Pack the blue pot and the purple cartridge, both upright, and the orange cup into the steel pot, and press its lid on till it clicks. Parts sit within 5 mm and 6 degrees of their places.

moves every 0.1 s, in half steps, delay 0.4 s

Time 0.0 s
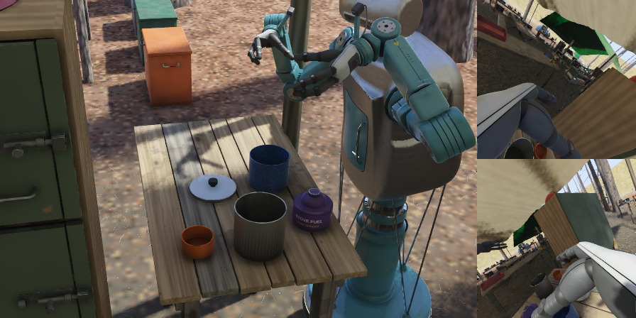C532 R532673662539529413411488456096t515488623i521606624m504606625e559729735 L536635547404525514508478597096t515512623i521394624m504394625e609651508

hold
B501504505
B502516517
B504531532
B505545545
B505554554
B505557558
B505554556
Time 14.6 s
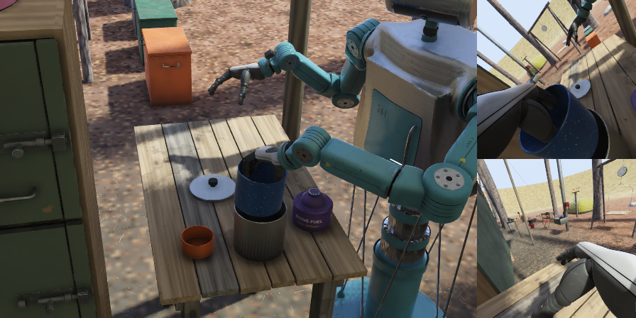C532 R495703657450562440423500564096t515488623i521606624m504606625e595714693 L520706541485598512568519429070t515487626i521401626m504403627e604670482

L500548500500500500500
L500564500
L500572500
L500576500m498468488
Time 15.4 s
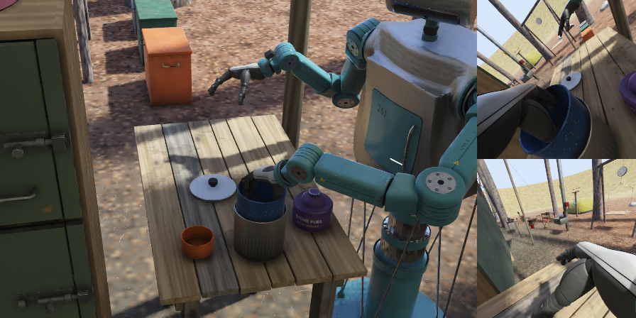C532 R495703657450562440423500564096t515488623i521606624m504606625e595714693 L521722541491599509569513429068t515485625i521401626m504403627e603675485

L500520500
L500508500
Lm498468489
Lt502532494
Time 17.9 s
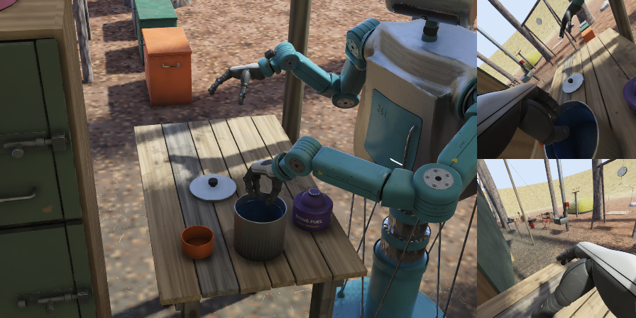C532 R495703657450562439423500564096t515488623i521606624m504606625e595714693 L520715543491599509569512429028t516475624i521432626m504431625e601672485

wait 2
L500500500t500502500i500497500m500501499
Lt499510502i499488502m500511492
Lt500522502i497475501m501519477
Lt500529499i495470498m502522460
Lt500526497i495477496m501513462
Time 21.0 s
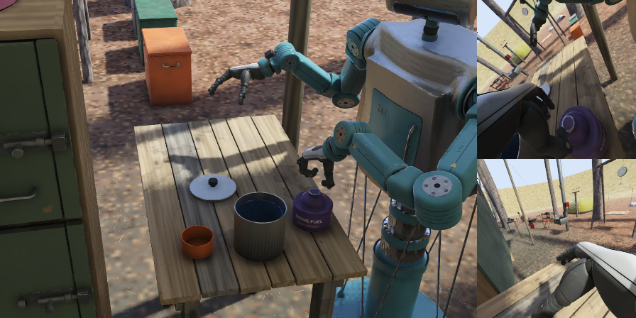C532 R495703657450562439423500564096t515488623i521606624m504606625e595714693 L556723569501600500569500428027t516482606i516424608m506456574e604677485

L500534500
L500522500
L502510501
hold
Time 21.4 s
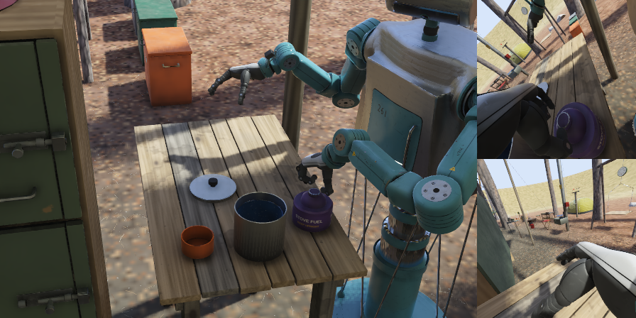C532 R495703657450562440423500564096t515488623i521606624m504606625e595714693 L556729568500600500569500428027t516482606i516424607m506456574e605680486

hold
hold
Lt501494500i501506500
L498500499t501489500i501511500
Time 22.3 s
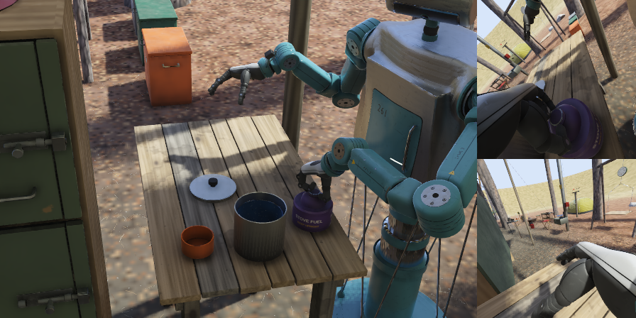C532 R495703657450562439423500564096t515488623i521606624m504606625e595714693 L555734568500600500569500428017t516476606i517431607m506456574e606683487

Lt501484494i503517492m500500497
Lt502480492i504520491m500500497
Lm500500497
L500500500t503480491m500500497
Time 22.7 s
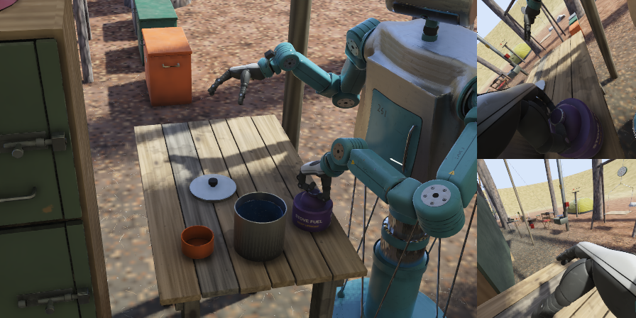C532 R495703657450562439423500564096t515488623i521606624m504606625e595714693 L555734568500600500569500428015t517475606i517433606m506456572e606683487

Lm500500497
L500500500
Lm500500497
L500498500
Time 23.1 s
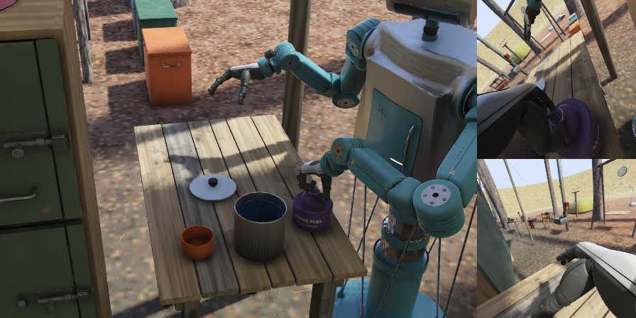C532 R495703657450562439423500564096t515488623i521606624m504606625e595714693 L555734568500600500569500428015t516475607i517434607m506456569e606683487

L500494500t503481491i504519490m500499497
L502474501
L500454500t502482492e488470493
L499446502t502483492i499518490
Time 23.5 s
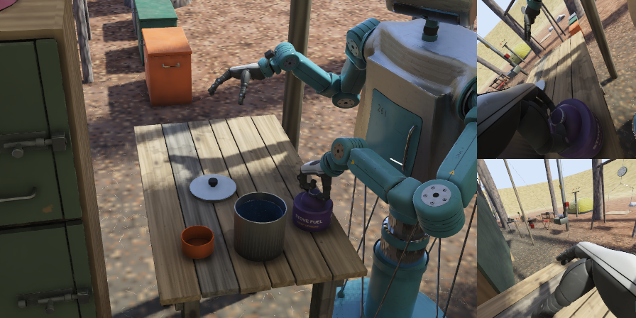C532 R495703657450562439423500564096t515488623i521606624m504606625e595714693 L555734568500600500569500428015t516475607i517434608m506456565e606683487

L500452500
L500468500t504484492
Lt504484493i500517491
hold
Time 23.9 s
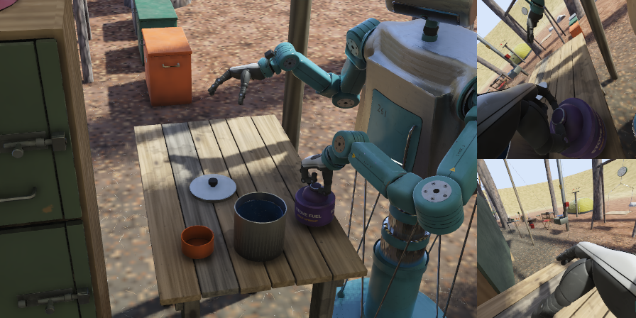C532 R495703657450562440423500564096t515488623i521606624m504606625e595714693 L556728568500600500569500428015t515474607i523434608m506455563e605680486

Lt502485493i502516492
hold
hold
L494474498
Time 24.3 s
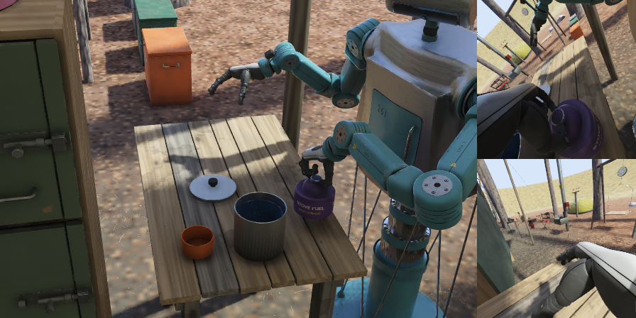C532 R495703657450562439423500564096t515488623i521606624m504606625e595714693 L556723568500600500569500428015t517475607i517434608m506455563e604676485

L489446494i503515492
L486420489
L481406485
L470404477t501486493
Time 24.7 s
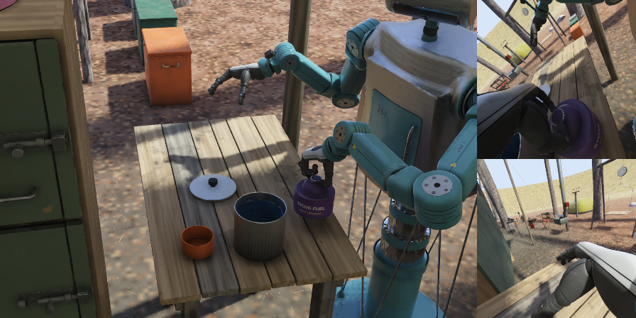C532 R495703657450562440423500564096t515488623i521606624m504606625e595714693 L555723568501600500569500428015t517475607i517434608m506455563e604676485

L458414470501500498500
L440444457
L424472444e498482499
L416492438e495492504
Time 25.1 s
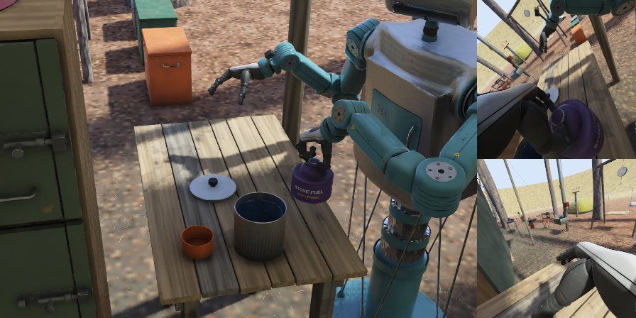C532 R495703657450562439423500564096t515488623i521606624m504606625e595714693 L552706566500600500569500428015t518475607i517434608m506455563e602668484

L415496437e487496510
L416500438500500500500e479498517
L421500442e477498520
L440506457e481502518
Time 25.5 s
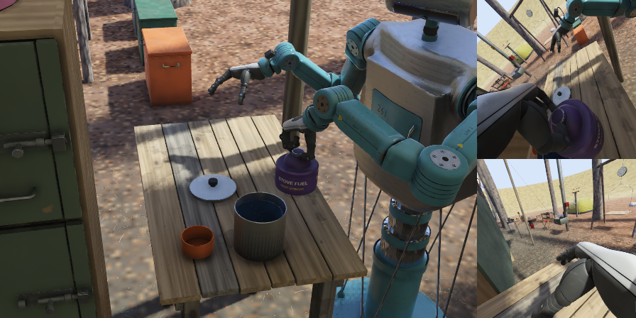C532 R495703657450562440423500564096t515488623i521606624m504606625e595714693 L538696556501600501569500428015t518475607i517434608m506455563e600661484

L464512472e487506513
L484510488e495504506
hold
L500498500
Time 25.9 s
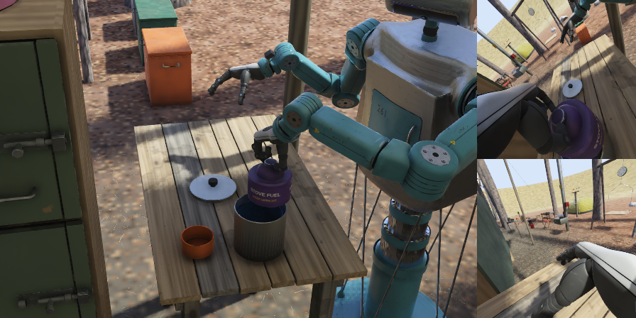C532 R495703657450562440423500564096t515488623i521606624m504606625e595714693 L521696544502600501569500428015t518475607i517434608m506455563e596660487

hold
L500500500
L502514501503500500500
L500530503
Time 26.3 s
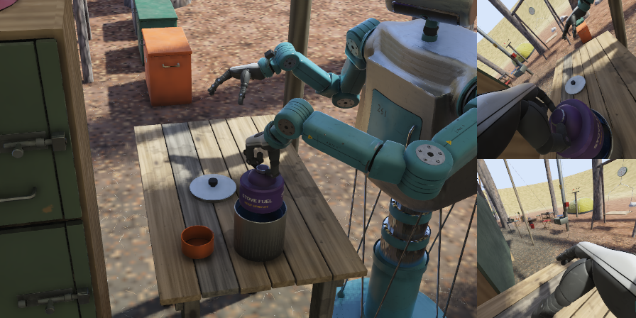C532 R495703657450562440423500564096t515488623i521606624m504606625e595714693 L518698541501600501569500428015t518475607i517434608m506455563e594661489

L500540500
L500544500502500501500
L500548500
L500552500
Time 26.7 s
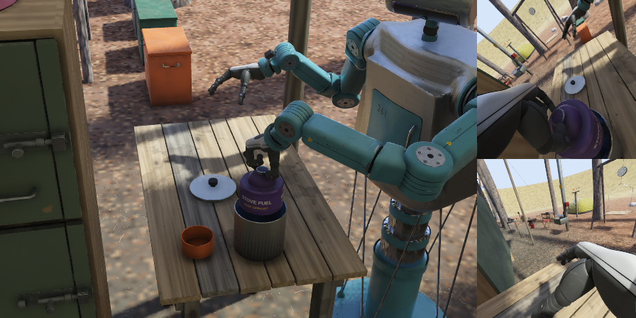C532 R495703657450562439423500564096t515488623i521606624m504606625e595714693 L518700541501600502569501428015t518475607i517434608m506455563e595662489

L500562500
L502570501e505530506
L502572501e504528508
L500564500
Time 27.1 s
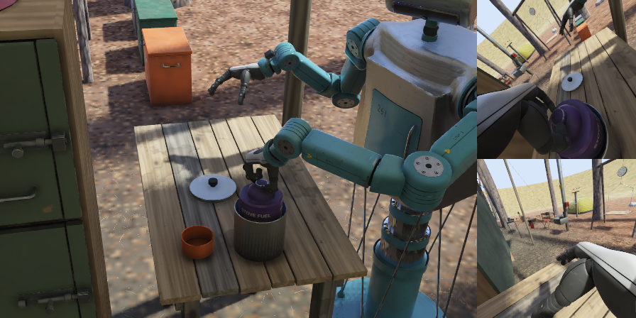C532 R495703657450562440423500564096t515488623i521606624m504606625e595714693 L518711541501600503569502428015t518475607i517434608m506455563e596667489

L500548500
L500532500
L502514501
hold
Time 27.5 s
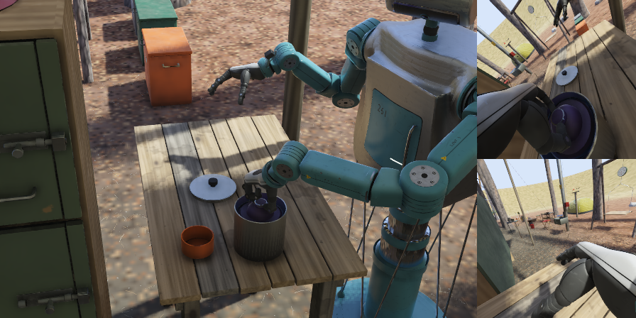C532 R495703657450562440423500564096t515488623i521606624m504606625e595714693 L518725541501600503569501428015t518475607i517434608m506455563e597674491

hold
hold
R495506476500494500500 L500500500t500493497i502508496
R492514451500488500500 Lt500499500i500501500
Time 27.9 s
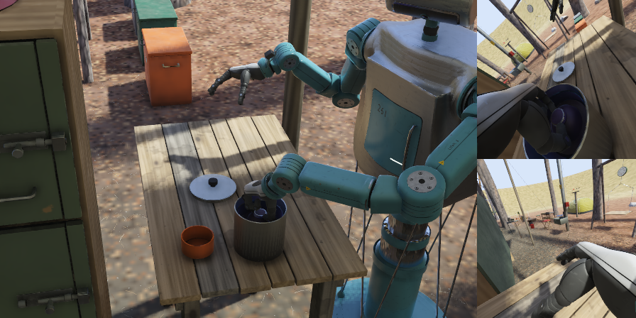C532 R495703657450562440423500564096t515488623i521606624m504606625e595714693 L518732541501600503569502428015t518475607i517434608m506455563e597678492

R486522426499482502500 Lt500501500i500499500
R484526409499480502500 L498496499t500502500i500498500
R483530401500478500500 L500484500t500503500i500498500
R483530401500478500500 L500468500t500503500i500498500
R483528401497478500500 L501450498t498508500i499492499m500501504
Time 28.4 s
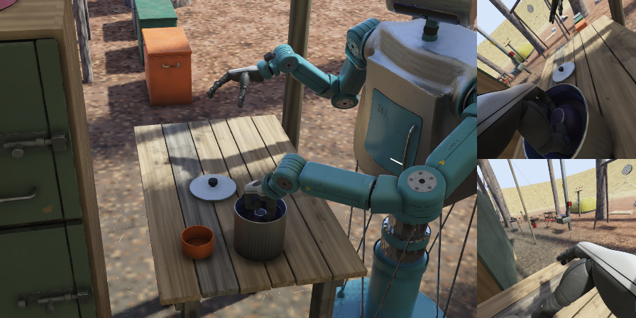C532 R494704652453562437420500560096t515488623i521606624m504606625e594715692 L518732542501600503569502428015t518475607i517433608m506455563e597678492

R483528401497478500500 L501438498t498505499m500502507
R483530401500476500500 L501438498503496500500t499503499m500502507
R483530401500476500500 L502448501507494500500m500500506
R483530401497478500500 L506460499518486503500m500499504
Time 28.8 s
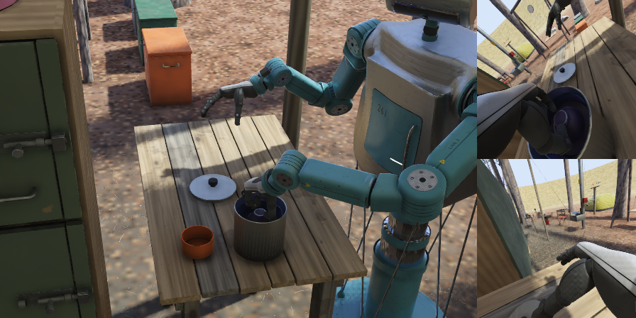C532 R491710631462562431412500547096t515488623i521606624m504606625e586718685 L518728541501600503569502428020t517478607i517431609m506455563e597676492

R483528401497478500500e456502456 L510470500525480507500m500499503e533504470
R484528399500478500500e453500456 L513476500530476508500
R481528400500478500500 L513476500530476508500m500500501
R481530400497478500500 L513478500531476506500
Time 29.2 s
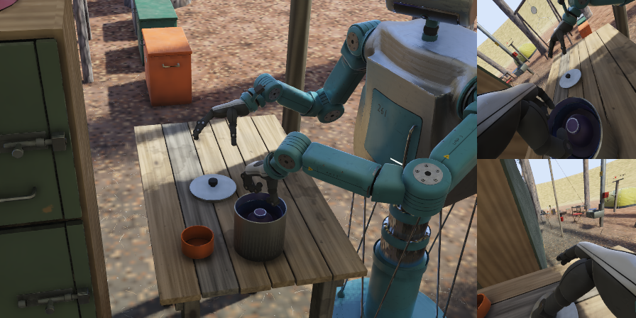C532 R487716610475561425405500532096t515488623i521606624m504606625e577720676 L518716541500600505571503430028t516483607i516424608m506457571e597672489

R483528401497478500500 L513478500531476506500
R483530401499478502500 L513478503530476508500
R480530401500478500500 L513478503530476508500
R481530403500478500500 L513478503530476508500
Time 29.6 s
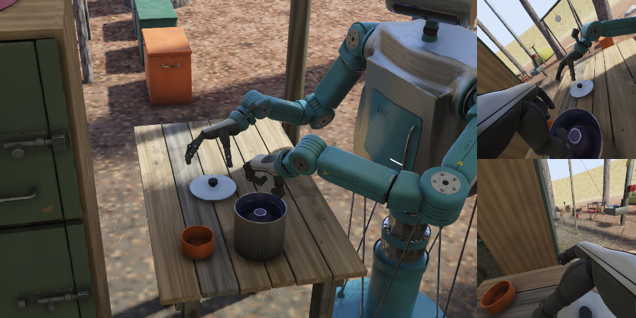C532 R484723589487561422401500516096t515488623i521606624m504606625e567720666 L520710542493597524581520444028t516483607i516423608m506456574e605674483

R482526405498480499500 L513478500530476508500
R486522423497484500500 L513478503530474508500
R490514447499488502500 L513480503531474506500
R495508474 L515480504531476506500
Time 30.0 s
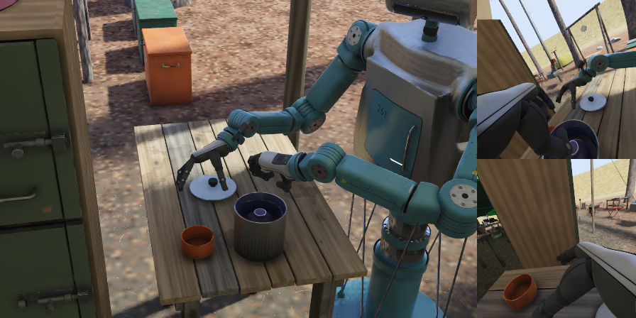C532 R480729567500560420400500500096t515488623i521606624m504606625e558717654 L522705543483589542587534465028t516483607i516423608m506457574e614678479

L513478503530476508500
L514478505530476508500
L514480505530476508500
L512480504530476508500
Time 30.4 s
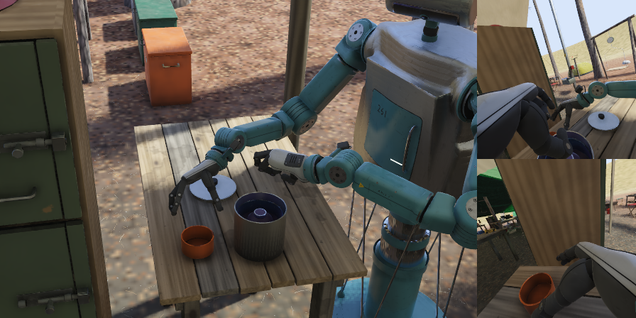C532 R478734551510559420401499487096t515488623i521606624m504606625e550712643 L524700544469577556590543490028t516483607i516423608m506457574e622683477

L512480504530474508500
L514480505530474508500
L514480505530476508500
L511478506530476508500
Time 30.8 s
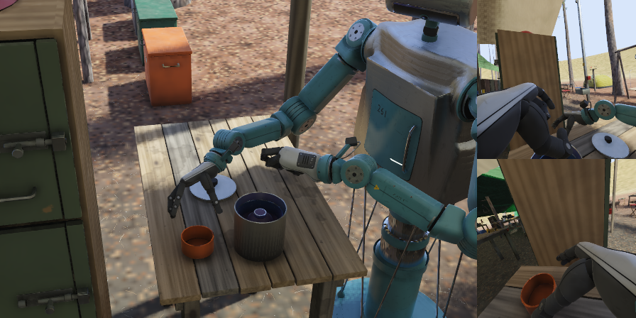C532 R478734550511559420401499486096t515488623i521606624m504606625e549711642 L527694545455562564587547516028t516483607i516423608m506457574e630695482

L511480506528476506500
L511484506524480505500
L508488503516486505500
L503494502508492503500
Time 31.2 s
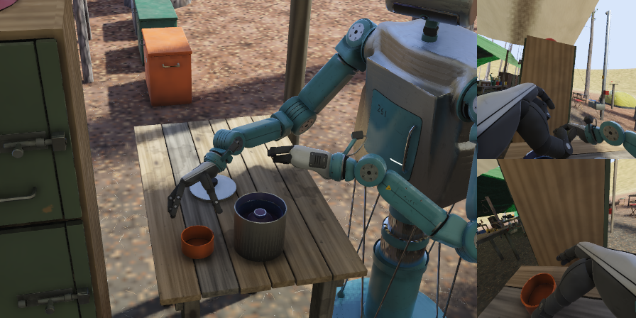C532 R478734550510559420401499486096t515488623i521606624m504606625e549711642 L529689546440545567579545541028t516483607i516423608m506457574e636711494

hold
hold
L500500500500500500500
R500498503 L498502499
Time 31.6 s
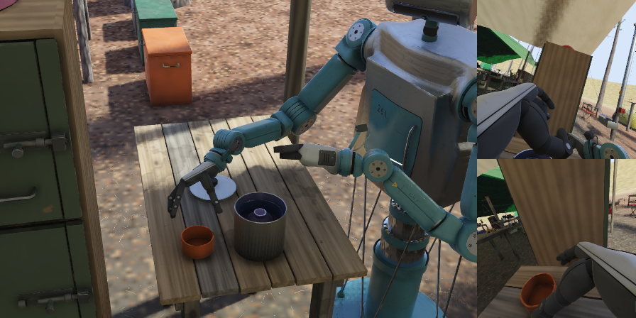C532 R478734550510559420401499486096t515488623i521606624m504606625e549711642 L531685547429531564571539559028t516483607i516423608m506457574e640720510

R498490519500506500500 L497506498495502494500
R497478543501514498500 L494512498485502486500
R497466566501522498500 L490518497479504479500
R495458582500526500500 L485524496475504476500
R496454588500528500500 L485526496472506474500
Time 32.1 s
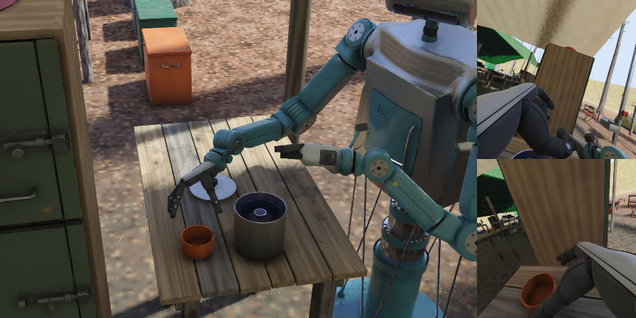C532 R478734550510559420401499486096t515488623i521606624m504606625e549712642 L531685547428530563569539560028t516483607i516423608m506457574e640721511

R495454589503530500500 L485524496472506474500
R495454589503530500500 L486524495472504474500
R495454589501530498500e517506533 L485526496472504474500
R495454589500530500500 L485526496472506474500
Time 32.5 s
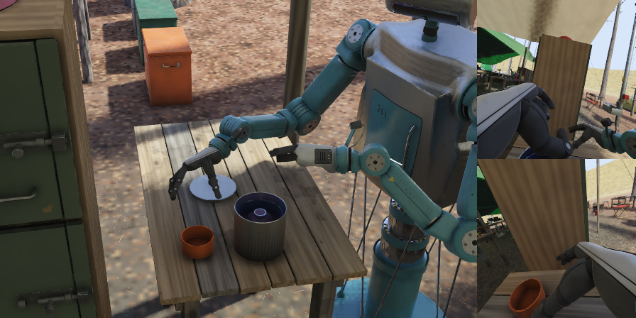C532 R477727563499560420400500501096t515488623i521606624m504606625e555716649 L529689546435547559576537553028t516483607i516423608m506457574e634717505

R493454588502528501500 L484526498474506472500
R495454585503528500500 L484526498474504472500
R495456582501528498500 L484526498472504474500
R496466565501522498500 L484528498472504474500
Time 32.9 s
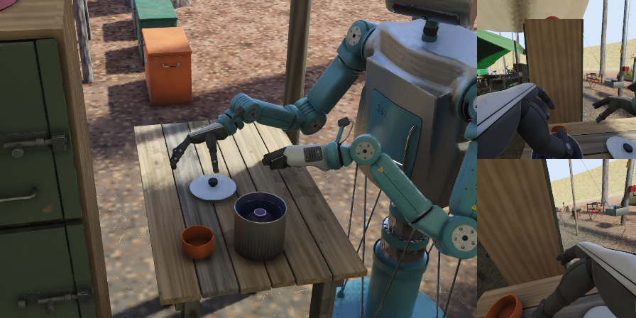C532 R475716584480561423403500525096t515488623i521606624m504606625e561719658 L526696545450572548585531542028t516483607i516423608m506457574e622708498

R497476546503514500500 L484528498472506474500e449462501
R497488523502508501500 L484528498472506474500
L484528498472504474500
L483528499472504474500
